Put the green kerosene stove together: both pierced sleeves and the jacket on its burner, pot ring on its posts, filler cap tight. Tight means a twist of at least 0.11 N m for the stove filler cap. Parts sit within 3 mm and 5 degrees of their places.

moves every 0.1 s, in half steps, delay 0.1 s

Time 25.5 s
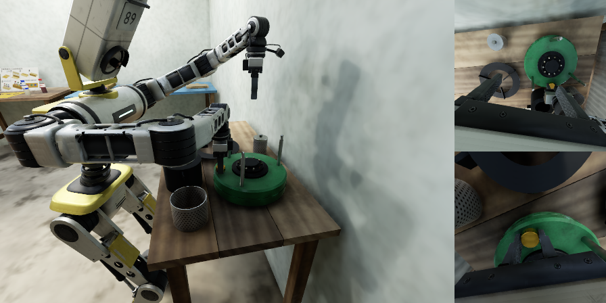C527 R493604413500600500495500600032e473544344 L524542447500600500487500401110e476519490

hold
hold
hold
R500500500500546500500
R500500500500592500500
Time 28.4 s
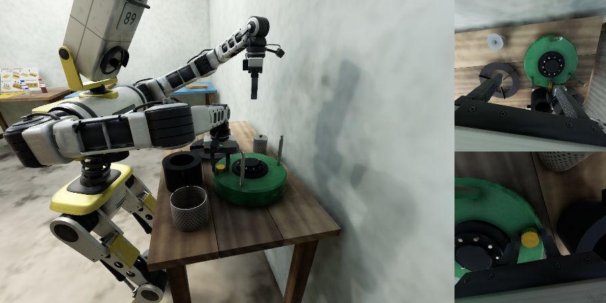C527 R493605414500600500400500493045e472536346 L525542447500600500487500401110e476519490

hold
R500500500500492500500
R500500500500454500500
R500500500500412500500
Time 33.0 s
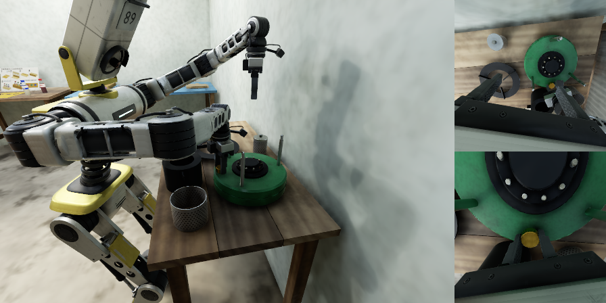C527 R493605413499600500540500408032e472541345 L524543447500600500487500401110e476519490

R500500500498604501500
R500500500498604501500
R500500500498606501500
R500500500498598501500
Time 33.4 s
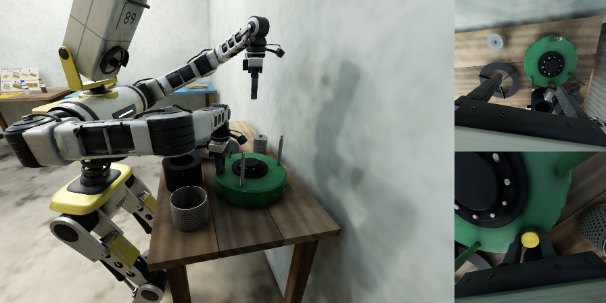C527 R493605413499600500465500406032e472539345 L524542447500600500487500401110e476519490

R500500500498562501500
hold
hold
hold
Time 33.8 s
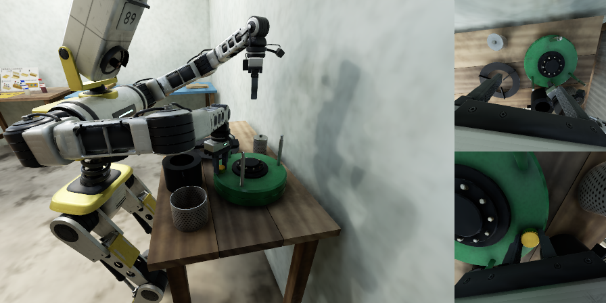C527 R493605413500600500433500426032e472539345 L524542447500600500487500401110e476519490

R500500500498500501515
R500500500498500501513
hold
hold
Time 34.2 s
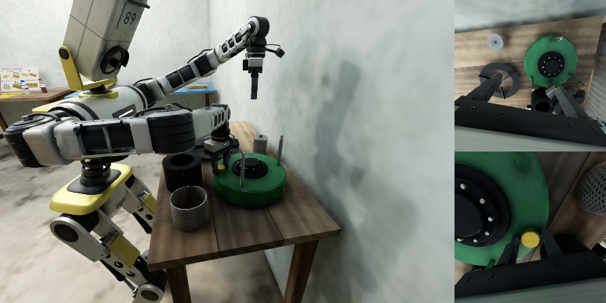C527 R493605414500600500433500426045e472539345 L524542447500600500487500401110e476519490

hold
hold
Re501512497
Re503536497
Re503554490
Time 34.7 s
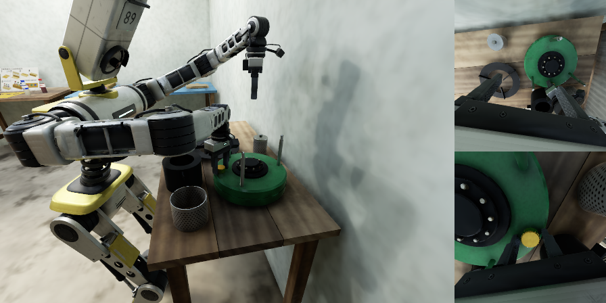C527 R493605414499600500433499426045e472539345 L524542447500600500487500401110e476519490

Re500558494
Re498562501
R500498500e496554501 L501502502500500500490
R500486500e498514501 L503510507500498500500e495496509
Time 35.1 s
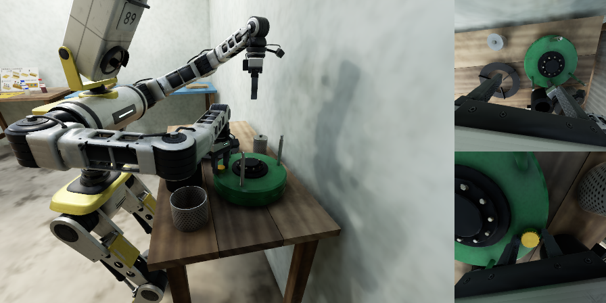C527 R493605413499600500433499426045e472552344 L525543447500600500487500401110e476519490

R499470496 L507524519500496500500e490494517
R496448480 L512542534500492500500e484500530
R494434459 L517560547500488500500e487516538
R492440432 L522572556500486500500e489532541
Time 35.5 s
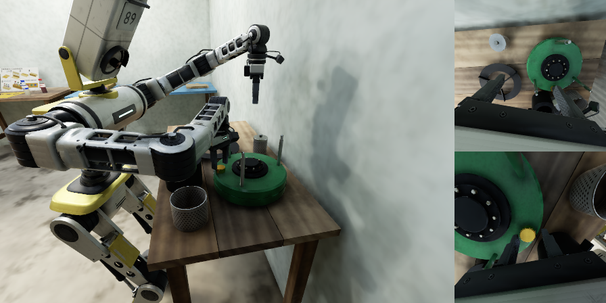C527 R492596410500600500433500426045e472551343 L526549452500600500492500400100e474519493

R486456411e481476415 L524578559500484500500e492536538
R484466401500500500500e471464402 L524580559500484500500
R479470401e464464407 L523578562500486500500
R475474400e456480408 L523578562500486500500
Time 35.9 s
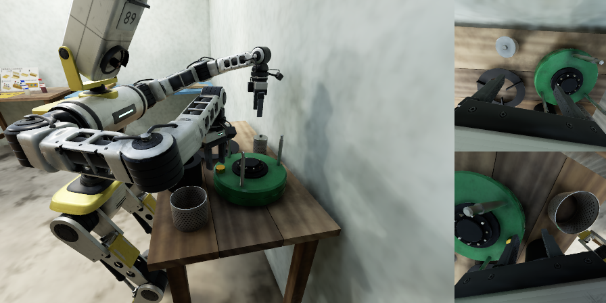C527 R489587391500600500433500426045e469544326 L532566465500600500503500400100e472526501

R472474399e451494412 L525578561500484500500
R470474400e447504416 L524578559500484500500
R467476401e440504421 L522576560499484498500
R461476404e433502424 L521576558499486498500
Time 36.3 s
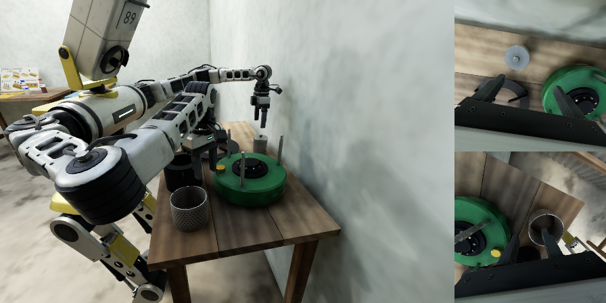C527 R483581370500600500433500426045e458542307 L537583478499600500514500401100e471533506

R457474405 L520564550502488499500
R454474407 L514544535502492499500
R452478407 L508528520
R449478411 L504514509
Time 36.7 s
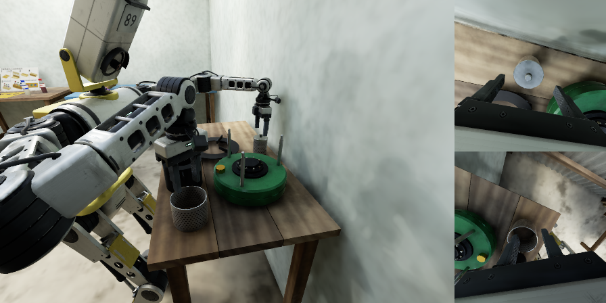C527 R474576350500600500433500426045e442542291 L540595487500600500522500402100e471540507

R445476412
R443476413
R441478414 L500498500
R440478414
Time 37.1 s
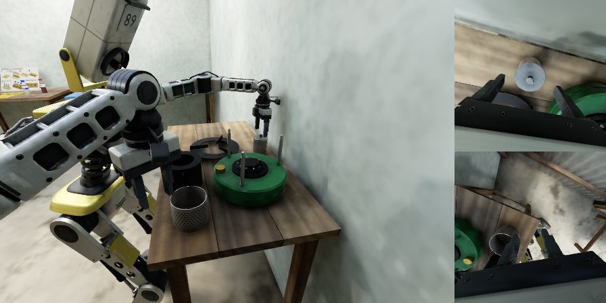C527 R462571331500600500433500426045e421543280 L540597488500600500522500402100e471541507

R443480424e396498484
R463488450e430498492
R482496477
R491498489
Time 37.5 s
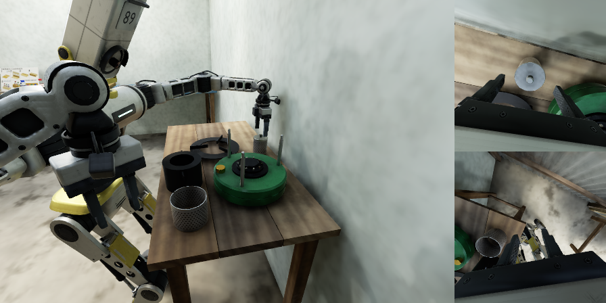C527 R451568317500600500433500426045e401543277 L540596488500600500522500402100e471540507

R494496490500500500500
R492496490
R492498490
R492498490
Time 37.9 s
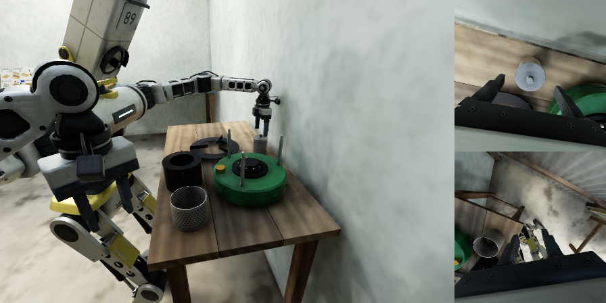C527 R450567315500600500433500426045e398543277 L541596488500600500522500402100e471540507

R491498489
R491498489502500499500
R494498490
R493498488
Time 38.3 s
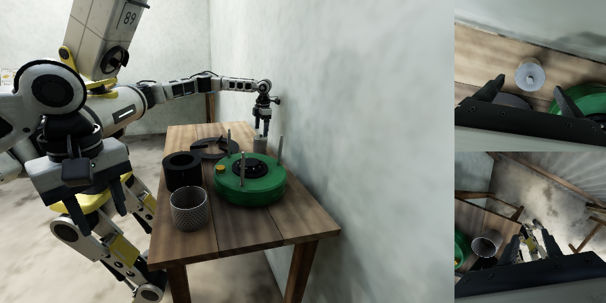C527 R448566313500600501433501426045e394544277 L541596488500600500522500402100e471540507

R491496489498500501500
R491496489e490500502
R492496490e490498502
R491496489e486498502
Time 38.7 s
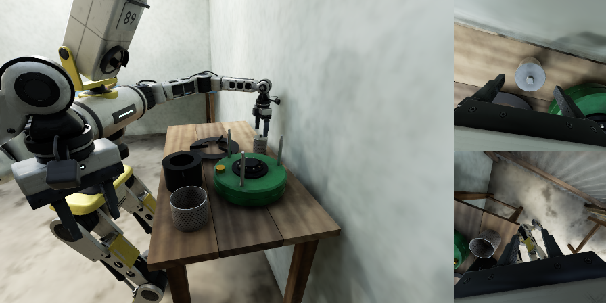C527 R446566310500600500433500426045e392544277 L541596488500600500522500402100e471540507

R478494472
R458488448e389420534
R454486445e378400545
R460480449e391390550
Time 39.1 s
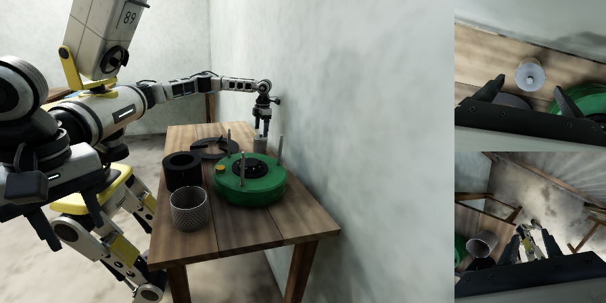C527 R441566305500600503432502426045e383543278 L540597488500600500522500402100e471540507

R474478461e428410542
R490488485e476458520
hold
hold
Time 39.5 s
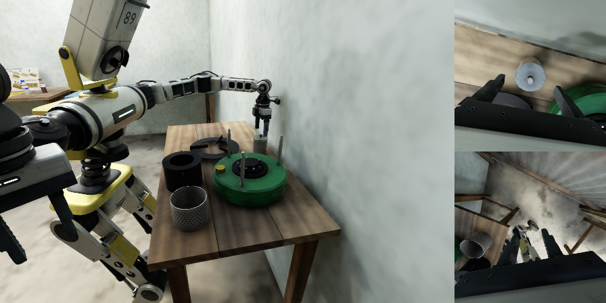C527 R437563299500600500433500425045e369528285 L541596488500600500522500402100e471540507

L501512502
L501526502
L501540502
L500546500
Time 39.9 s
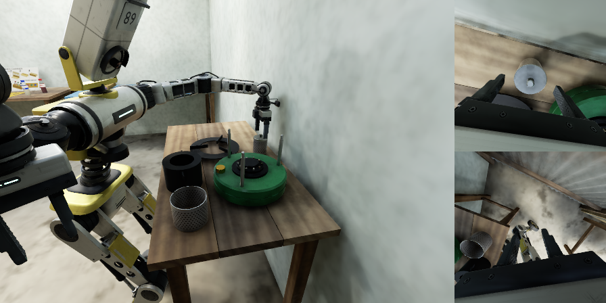C527 R437563299500600500433500426045e369528285 L541600488500600500522500402100e471541507

L500540500
L500528500500500500460
L500516500500500500460
L502506499499500498460
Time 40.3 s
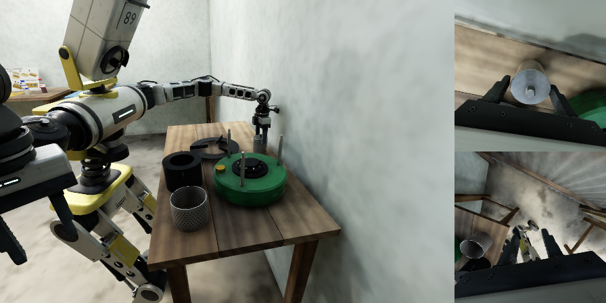C527 R437563299500600500433500426045e369528285 L541607488500600500522500402072e472544507

L502504499500500500490
L500504500500500500490
L500506500500500500490
hold
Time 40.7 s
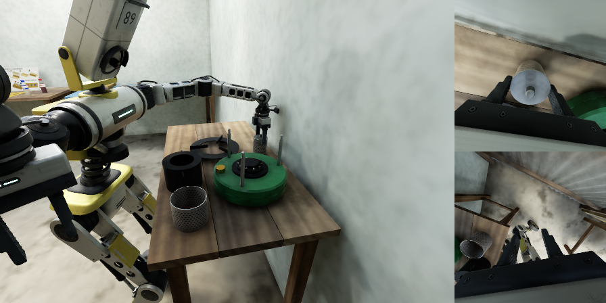C527 R437563299500600500433500426045e369528285 L541607488500600500522500402072e472545507

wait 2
L500492496
L498476490
L493450473
L487430456
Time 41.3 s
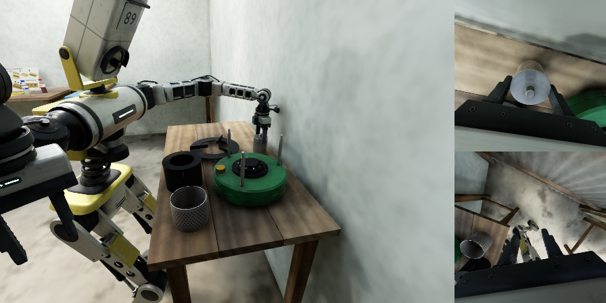C527 R437563299500600500433500426045e369528285 L541606487500600500522500402072e472544507

L482422438
L480426428498502501500
L477434421
L475442417
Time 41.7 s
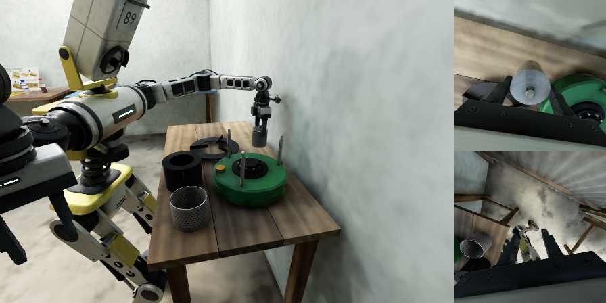C527 R437563299500600500433500426045e369528285 L537590475500600500522500402072e472538506

L474450409
L473460405
L472470404
L471478402
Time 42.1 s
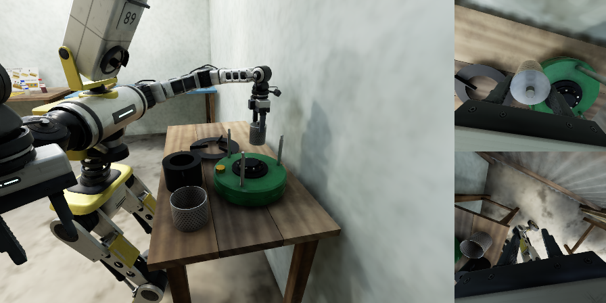C527 R437563299500600500433500426045e369528285 L531579456500600500521500402072e475533500

L470488400
L470494400
L472496404e521488444
L475496411e517486446
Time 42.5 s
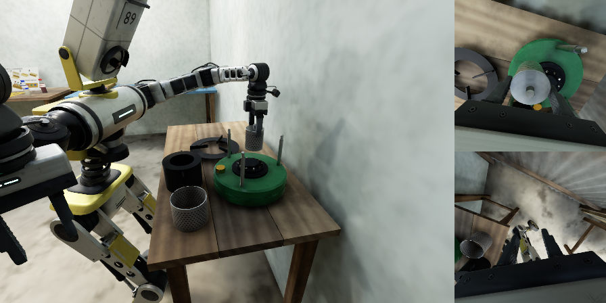C527 R437563299500600500433500426045e369528285 L525576435500600500521500402072e480530490

L482496434
L488498460
L495500483
hold
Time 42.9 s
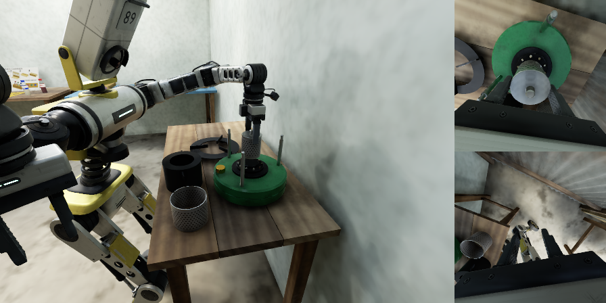C527 R437563299500600500433500426045e369528285 L521576420500600500521500402072e482528481

hold
hold
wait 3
L500514500
L500528500
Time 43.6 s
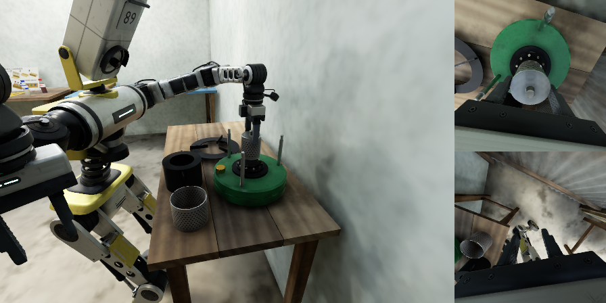C527 R437563299500600500433500426045e369528285 L521576419500600500521500402072e483528480

L500536500
L500532500
L500526500
L500522500
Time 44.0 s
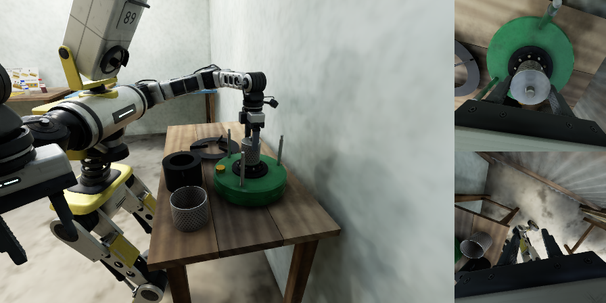C527 R437563299500600500433500426045e369528285 L521582419500600500521500402072e483531481

L500512500
L500504500
hold
hold
hold
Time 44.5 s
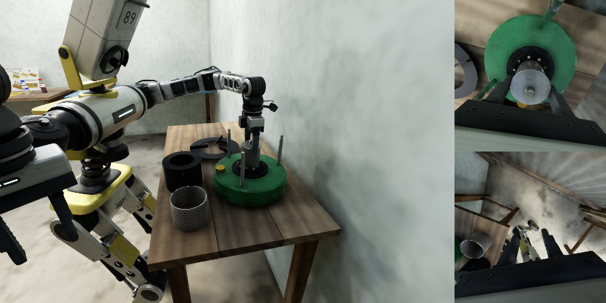C527 R437563299500600500433500426045e369528285 L521585419500600500521500402072e483533481

L500504500500498500514
L500504500500498500513
hold
hold
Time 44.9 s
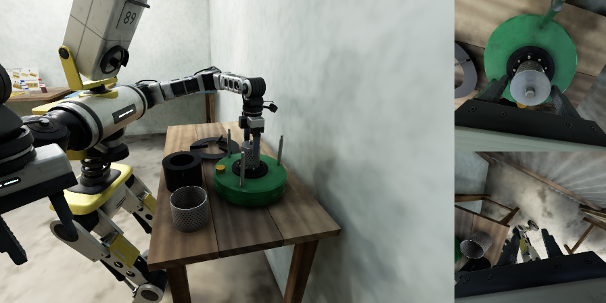C527 R437563299500600500433500426045e369528285 L521586419500600500522500402085e483533481

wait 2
L500486500
L498470501
L489446494
L476434484500502500460
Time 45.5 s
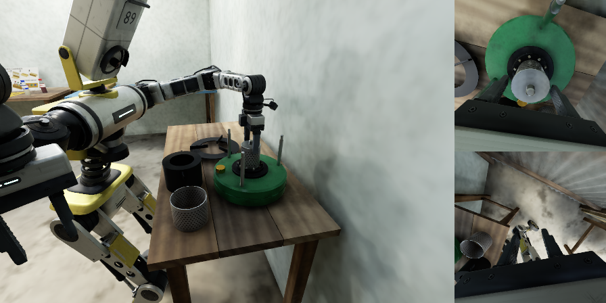C527 R437563299500600500433500426045e369528285 L520583419500600500522500402085e483532481

L450446466500502500460
L427468452500500500460
L417492445500500500481e498478479
L416510446
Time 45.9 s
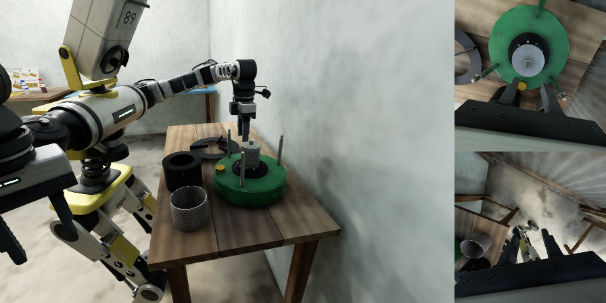C527 R437563299500600500433500426045e369528285 L510572413500600500521500402040e482526479

L419530449
L424546451
L427556454
L429558453
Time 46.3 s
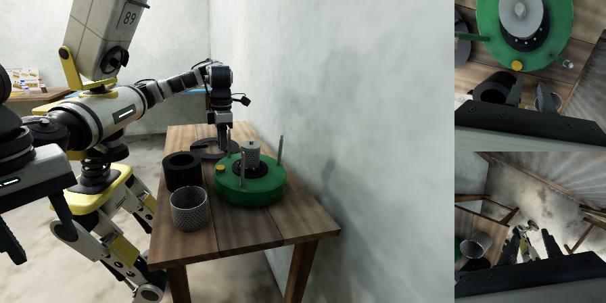C527 R437563299500600500433500426045e369528285 L493577401500600500521500402030e483525473

L429558453500500500500
L429556453
L433554456
L439548460
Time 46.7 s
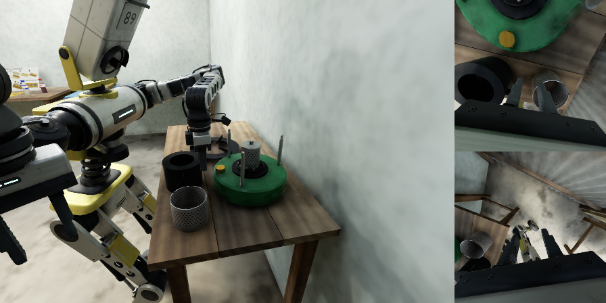C527 R437563299500600500433500426045e369528285 L477590391501600500522500402030e485529463

L454536471
L472522483
L488510492
hold
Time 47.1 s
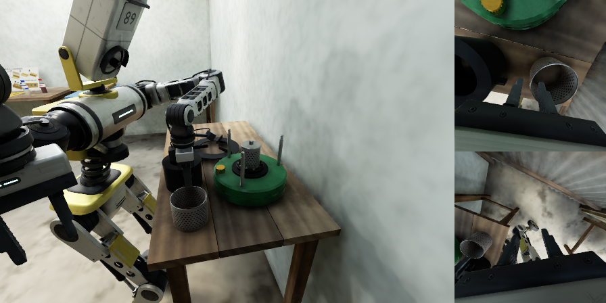C527 R437563299500600500433500426045e369528285 L467598385501600500522500402030e485532454

hold
hold
hold
L500506500
L500516500
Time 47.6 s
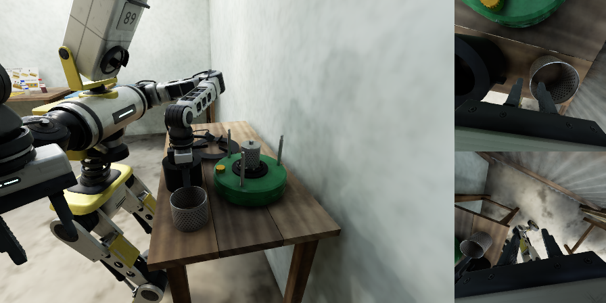C527 R437563299500600500433500426045e369528285 L467598385500600500521500402030e485532453

L499528498501498502500
L499534498
L500530500
L500520500500500500470e500500500
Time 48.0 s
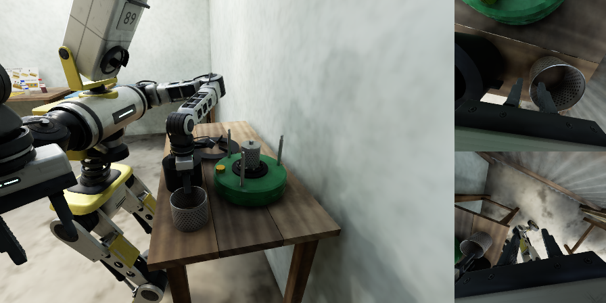C527 R437563299500600500433500426045e369528285 L467604384499600500522500403030e486535453

L500510500e500498500
L502504499
hold
hold
